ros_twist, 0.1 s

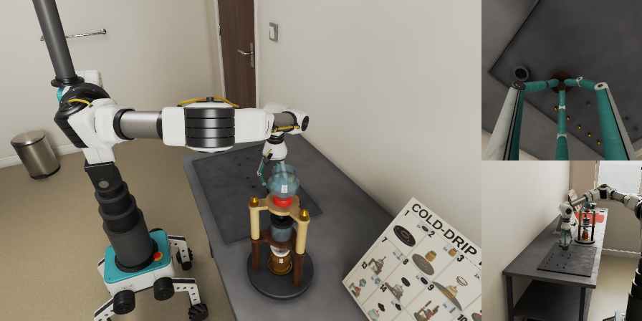R 587 -248 808, 0 0 -100, -27 96 0, 11, tips 0 -13 199, 10 6 199, -9 6 199. Base. Camera 230 -982 1497, 25 78 -57, 94 -34 -5

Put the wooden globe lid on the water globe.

twist: {linear: {x: -0.002, y: -0.001, z: 0.209}, angular: {x: 0.00, y: 0.00, z: 0.00}}
gripper: {position: 0.000}
thumb: {thumb_x: 0.000, thumb_y: 0.000, thumb_z: 0.000}
index: {index_x: 0.000, index_y: 0.000, index_z: 0.000}
middle: {middle_x: 0.000, middle_y: 0.000, middle_z: 0.000}
cmd_vel: {linear: {x: 0.000, y: 0.000}, angular: {z: 0.00}}
